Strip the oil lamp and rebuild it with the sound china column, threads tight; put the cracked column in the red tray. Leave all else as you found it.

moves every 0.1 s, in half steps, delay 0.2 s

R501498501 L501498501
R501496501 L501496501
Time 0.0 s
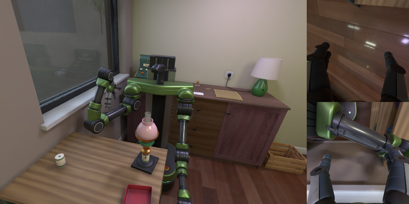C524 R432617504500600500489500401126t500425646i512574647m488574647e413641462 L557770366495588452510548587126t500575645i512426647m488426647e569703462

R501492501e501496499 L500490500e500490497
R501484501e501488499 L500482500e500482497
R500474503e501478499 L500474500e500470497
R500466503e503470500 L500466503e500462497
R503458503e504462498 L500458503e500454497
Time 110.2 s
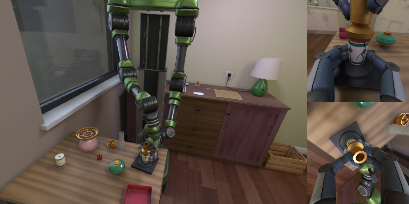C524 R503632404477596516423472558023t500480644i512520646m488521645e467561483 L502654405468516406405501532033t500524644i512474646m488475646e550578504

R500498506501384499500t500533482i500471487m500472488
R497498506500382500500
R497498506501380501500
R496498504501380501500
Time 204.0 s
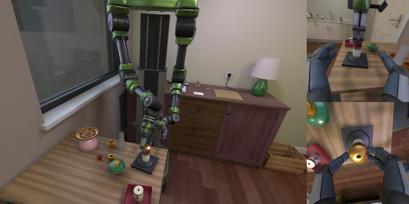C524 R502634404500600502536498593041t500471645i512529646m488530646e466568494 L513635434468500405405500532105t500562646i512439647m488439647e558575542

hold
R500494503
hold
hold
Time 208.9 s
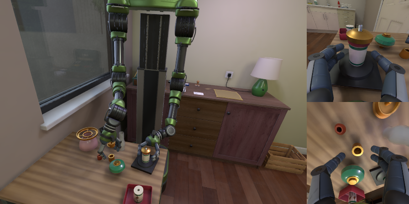C524 R454649406504600505565493576061t500460646i512539646m488539646e449573500 L503651406468517407405501532064t500541646i512460647m488460647e551578509

R501538499t500505500i500495500
R501542499t500505500i500495500m500495500
R500534500t500505500i500495500m500495500
Rt500505500i500495500m500495500
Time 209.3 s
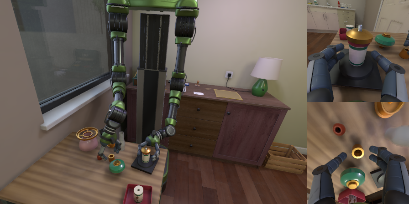C524 R454654406505600506565493576052t500465646i512534646m488534646e450572498 L502651406468517407405501532064t500541646i512460647m488460647e551578509

R500506503t500505500i500495500m500495500
Rt500505500i500495500m500495500
Rt500505500i500495500m500495500
Rt500506500i500495500m500495500
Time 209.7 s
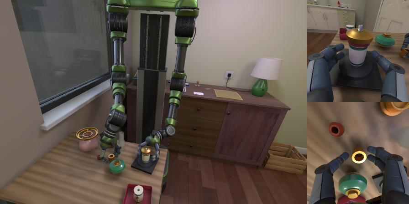C524 R454657406504600505565493576041t500471646i512529647m488529646e450572497 L503651406468517407405501532064t500541646i512460647m488460647e551578509

Rt500506500i500495500m500495500
Rt500506500i500495500m500495500
Rt500506500i500495500m500495500
Rt500501500i500495500m500495500
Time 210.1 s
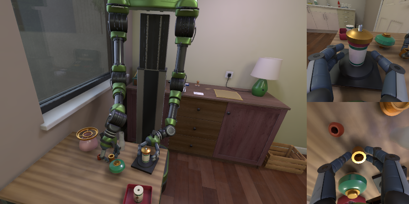C524 R454657406504600505565493576028t500477646i512523646m488523646e450572497 L503651406468517407405501532064t500541646i512460647m488460647e551578509

Rt500506498i500496499m500497499
Rt500511495i500492497m500493497
Rt500517493i500490496m500490496
Rt500515494i500489496
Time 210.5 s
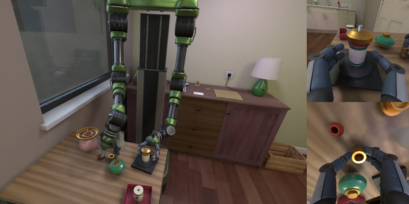C524 R454657406504600505565493576025t500478646i512521647m488521647e450572497 L503651406468517407405501532064t500541646i512460647m488460647e551578509

Ri500488496m500488497
hold
hold
R503472500500498500500 Lt500496500i500504500m500504500
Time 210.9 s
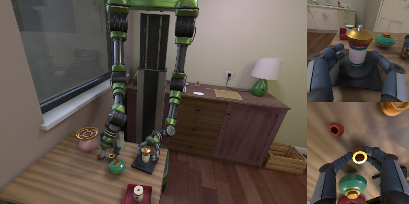C524 R454658406504600505565493576023t500481645i512521646m488521646e450572497 L502651406468517407405501532064t500541646i512460647m488460647e551578509

R510444501500494500500 Lt500488500i500512500m500512500
R530424500500484500500 Lm500512500
R548420501500472500500 Lt500488500i500512500m500512500
R564430498500464500500 Lt500494499i500505499m500504499
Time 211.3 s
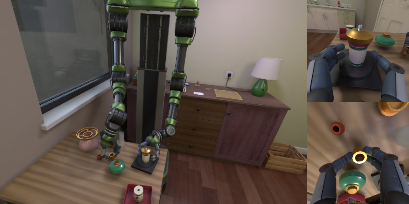C524 R455652406504600506563493577023t500481645i512521646m488521647e450573500 L502651406468517407405501532052t500535646i512466647m488466647e551578509

R569444498500458500500 L501500501t500481494i500515496m500514496
R572454498500458500500 L501504501t500495499i500504499m500504499
R573456496500456500500 L500510503t500487496i500511498m500511498
R573456496500458500500 L500516503t500479492i500518495m500518495
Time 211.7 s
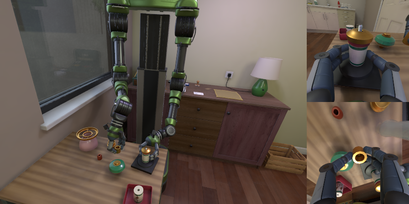C524 R466640406503600506543493590023t500481645i512521646m488521647e452573501 L503652406468517407405501532034t500525645i512474646m488474646e551578509

R573456496500458500500 L499518501t500475490i500521494m500520494
R572458498501458499500 L500520503t500477491i500519494m500519494
R572458495503456500500 L500524503503500500500t500479492
R572458495501456501500 Lt500480493i500518495m500518495
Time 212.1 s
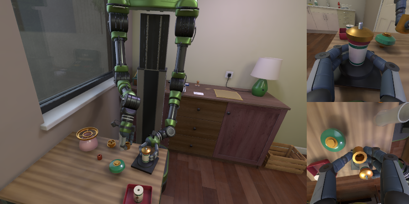C524 R478633405500600507521493597023t500481645i512521646m488521647e454572500 L502652406468516407405501532033t500524644i512474646m488474646e551578506

R572458495500456500500 Li500517495m500517495
R572468498500458500500 L502516504
R568482497501460499500
R551514498501470499500
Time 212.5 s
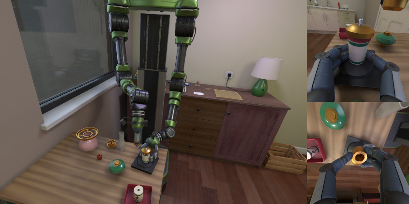C524 R493624404498600507490493599023t500481645i512521646m488521647e459570497 L502654406468515406405501532033t500524644i512474646m488474646e550578504

R532536497501480499500
R514538499
hold
hold
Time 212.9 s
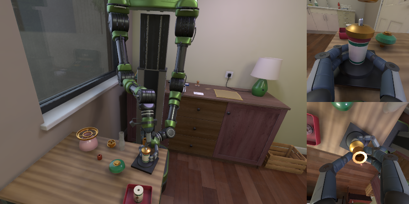C524 R501626404496600507473492596023t500481645i512521646m488521647e462569495 L502654406468515406405501532033t500524644i512474646m488474646e550578504

hold
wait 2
R500500497t500513496m500487496
hold
R500500497
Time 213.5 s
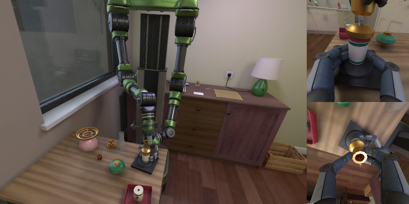C524 R502629404497600507472492596023t500481645i512521646m488521647e462569494 L502654406468515406405501532033t500524644i512474646m488474646e550578504

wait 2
R499500499
R499502499
R500504497501500499500
R499508499
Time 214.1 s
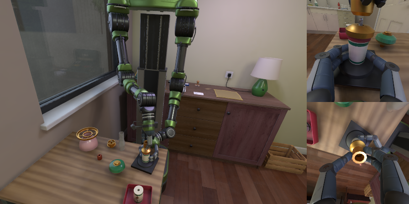C524 R502629404497600507472492596023t500480645i512521646m488521647e462569494 L502654406468515406405501532033t500524644i512474646m488474646e550578504

R499510499
R499510499
R500510500
R500498500 L500500500500500500500
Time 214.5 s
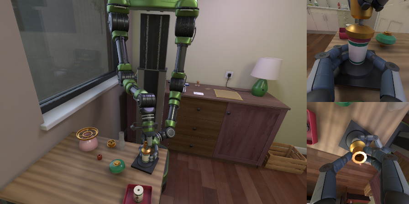C524 R502630403497600508472492596023t500480645i512521646m488521646e462568494 L502654406468515406405501532033t500524644i512474646m488474646e550578504

hold
hold
hold
hold
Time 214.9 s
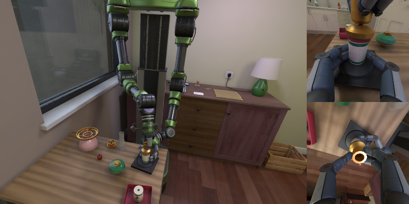C524 R502631403497600508472491596023t500481645i512521646m488521647e462569494 L502653405468515406405501532033t500524644i512474646m488474646e550578505

hold
R499492499
R500486500
hold
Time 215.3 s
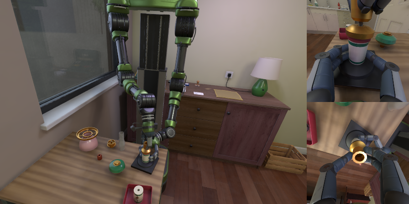C524 R502630403497600508472491596023t500481645i512521646m488521647e462568494 L502653405468515406405501532033t500524644i512474646m488474646e550578505

hold
hold
R499498501
hold
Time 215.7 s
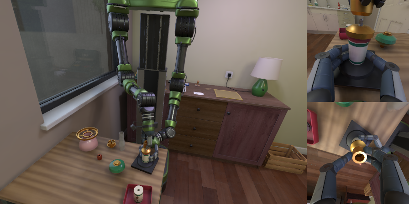C524 R502629403497600508472492596023t500481645i512521646m488521647e462568494 L502653405468515406405501532033t500524644i512474646m488474646e550578505

hold
hold
hold
R499498504
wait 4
R500500503
R499502504499500499500
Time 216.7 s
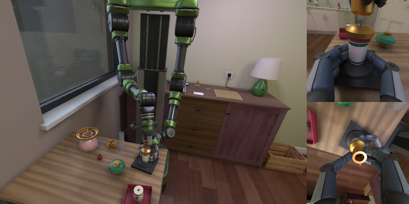C524 R502629403497600508472492596023t500481645i512521646m488521647e462569494 L502653405468515406405501532033t500524644i512474646m488474646e550578505

R499506504
R499508504
R499508501
R499508501
R499508501t500512496m500487495
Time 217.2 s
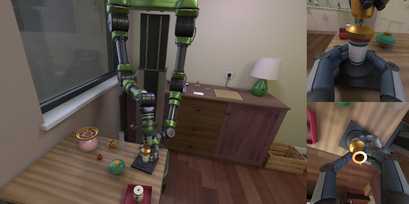C524 R502630404498600507472492596023t500481645i512521646m488521647e462569495 L502653405468515406405501532033t500524644i512474646m488474646e550578505

R500510503
hold
R499498501 L499498501
hold
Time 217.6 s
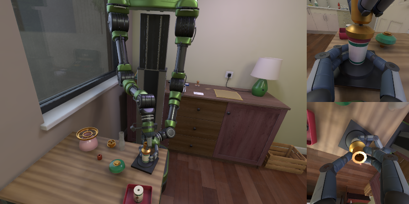C524 R502631404498600507472492596023t500480645i512521646m488520646e462569495 L502653405468515406405501532033t500524644i512474646m488474646e550578505

hold
hold
hold
hold
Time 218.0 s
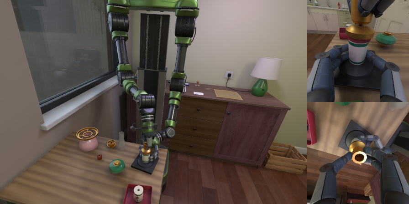C524 R502631404498600507472492596023t500480645i512521646m488520646e462569495 L502653405468516406405501532033t500524644i512474646m488474646e550578505

R499498504499510499500 L499510501
R499498504499522499500t500523490i500481493m500480492 L499518501
R496498504500542500500t500534481i500472487m500471486 L500518503
R497500503501562501500t500536479i500471486m500471485
R497500503501588501500t500537479
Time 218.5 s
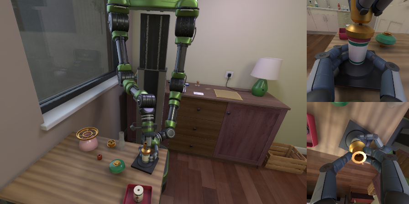C524 R502631404499600507484493598022t500480645i512519646m488519646e462569495 L502654405468514406405501532033t500524644i512474646m488474646e550577503

R497498503500608500500i500472487m500471486
R496498504500620500500
R496498504501624501500 L500516503
R496498504501624501500
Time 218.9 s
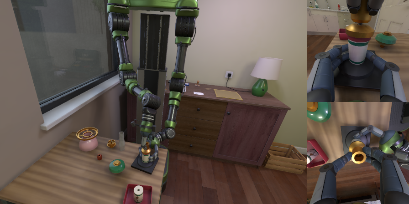C524 R502631404504600506544493590021t500480645i512519646m488519646e466567492 L502654405468514406405502532033t500524644i512474646m488474646e550577502

R497498506501624501500
R497498506501624501500
R499498504501624501500
R499498504503624500500
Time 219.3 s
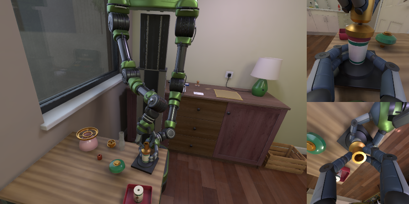C524 R501631404507600502594493533021t500481645i512519646m488519646e472560483 L502654405468514406405502532033t500524644i512474646m488474646e550577502

R500498506503626500500
R500498506503624500500
R502498504503624500500
R502498504503622500500
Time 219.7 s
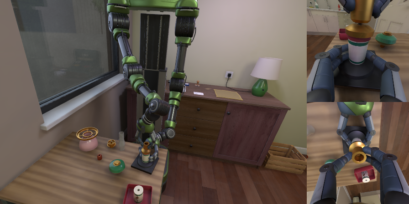C524 R501631405507600497594493466021t500481645i512519646m488519646e475552475 L502654405468514406405502532033t500524644i512474646m488474646e550577502

R500498503500622500500
R500498503500622500500
R501498501501624499500
R501498501501624499500
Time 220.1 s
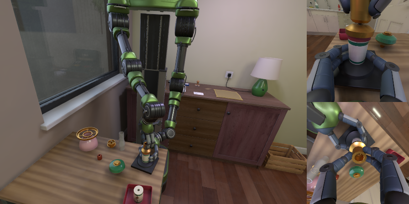C524 R502631405502600493535493406021t500481645i512519646m488519646e474545466 L502654405468514406405502532033t500524644i512474646m488474646e550577502

R500498500501624499500
R500498500499624499500
R500498500499624499500
R500498500499624499500
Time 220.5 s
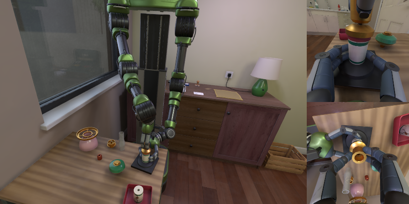C524 R502631405497600494468493406021t500481645i512519646m488519646e469549468 L502654405468514406405502532033t500524644i512474646m488474646e550577502

R499498499500624500500
R499498499499624499500
R499498499499624499500
R497498500499624499500
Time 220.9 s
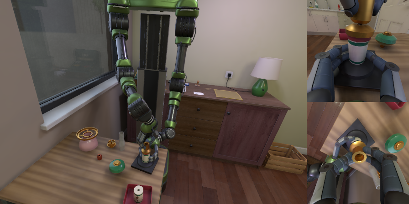C524 R503631405493600498407493464021t500481645i512519646m488519646e462560480 L502654405468514406405502532033t500524644i512474646m488474646e550577502

R497498500499624499500
R497498500499624501500
R496498502499622501500
R496498502497606500500
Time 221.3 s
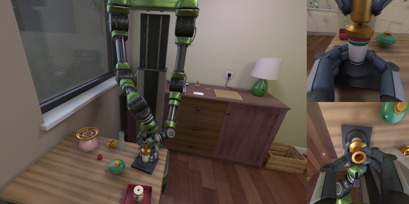C524 R503631404494600503405493531021t500481645i512519646m488519646e460566487 L502654405468514406405502532033t500524644i512474646m488474646e550577503

R496498502497586500500 Lt500479492
R497498503497554500500
R497498503
hold
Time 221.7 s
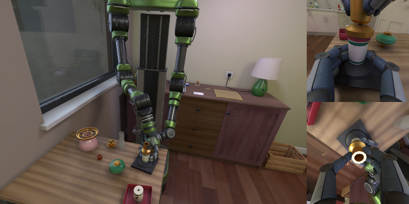C524 R502631404497600506444493583021t500481645i512519646m488519646e460569494 L502654405468514406405502532033t500524644i512474646m488474646e550577503

Lt500478492i500519494m500518495
hold
R500498500500500500500
hold
hold
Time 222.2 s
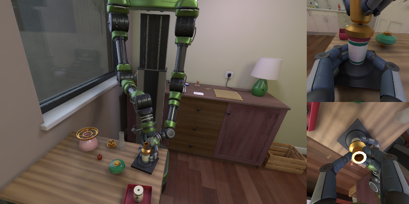C524 R502631404497600506447494585021t500481645i512519646m488519646e460569495 L502654405468514406405502532033t500524644i512474646m488474646e550577503

hold
R499498501499496501500t500531484i500475489m500474488
R499498504500492503500t500514495i500489496m500489496
R499498504500474503500t500499500i500501500m500501500
R499500504499452501500t500499500i500502500m500502500
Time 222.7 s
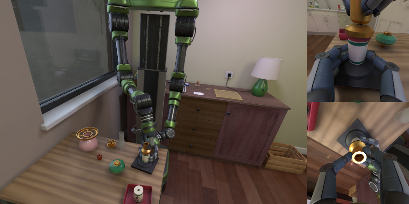C524 R502631404498600506447494584021t500481645i512519646m488519646e460569494 L502654405468514406405502532033t500524644i512474646m488474646e550577502

R500500503499420501500t500498500i500503500m500503500
R499500501499394501500t500498499i500504500m500504500
R499500501500378500500t500493499i500508500m500507500
R500500500499374499500t500493499i500506500m500507500
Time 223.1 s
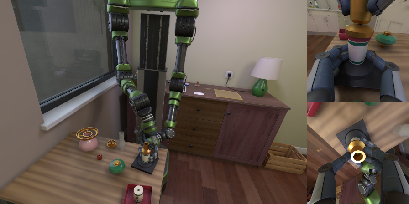C524 R502631405494600505421493561028t500476646i512522646m488521646e460569493 L502654405468514406405502532033t500524644i512474646m488474646e550577502

R499500499500374497500t500494500
R500500500501374499500t500498500
R499500499501376499500t500500501
R500500500500376500500
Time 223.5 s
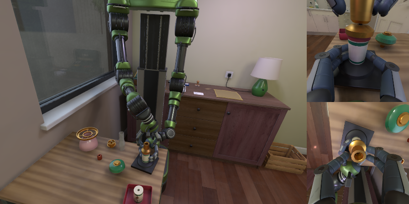C524 R502631405493600498403493477041t500469645i512528646m488528646e461563482 L502654405468514406405502532033t500524644i512474646m488474646e550577502

R497500500500374500500
R499500501501374501500
R497498500503374500500
R499498501503374500500
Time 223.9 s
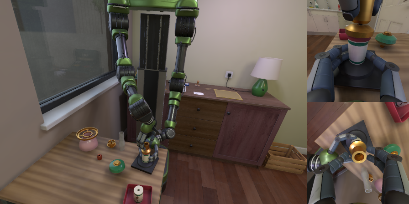C524 R502632405496600493448492415041t500470646i512528646m488529646e466554472 L502654405468514406405502532033t500524644i512474646m488474646e550577502

R497498500501376499500
R497500500500376500500
R497500500500374500500
R497500500501374501500
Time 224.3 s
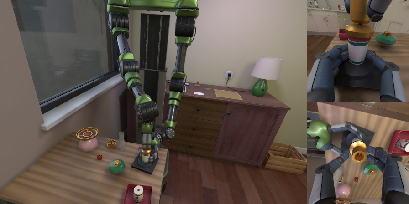C524 R502631405502600493524493403041t500470646i512528646m488529646e472546466 L502654405468514406405502532033t500524644i512474646m488474646e550577502

R499500499501374501500
R499500499499374501500
R499502499499374501500
R497500497499376501500
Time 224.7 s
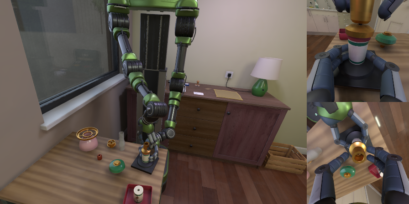C524 R502631405506600496580493441041t500470646i512528646m488529646e475547469 L502654405468514406405502532033t500524644i512474646m488474646e550577502

R497500497501376501500
R499502499501374501500
R499502499500374500500
R500502500499374499500
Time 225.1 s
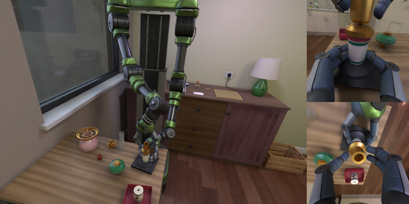C524 R502631404507600502596493525041t500470646i512528646m488529646e473558481 L502654405468514406405502532033t500524644i512474646m488474646e550577502

R499500499497376500500
R499500499499376501500
R500500497500374500500
R501502499500376500500
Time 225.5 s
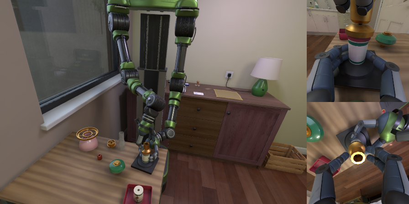C524 R502631405503600506550493587041t500470646i512528646m488529646e467566491 L502654405468514406405502532033t500524644i512474646m488474646e550577502

R500502497499392499500
R500500497499414499500
R499500499499446499500
R499500499
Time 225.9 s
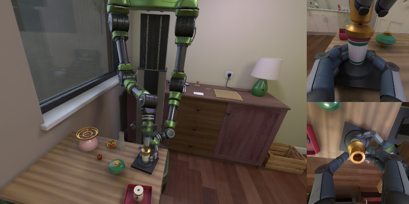C524 R502631405499600507489492599041t500470646i512528646m488529646e463569494 L502654405468514406405502532033t500524644i512474646m488474646e550577502

hold
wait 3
R499502499
R499504499
hold
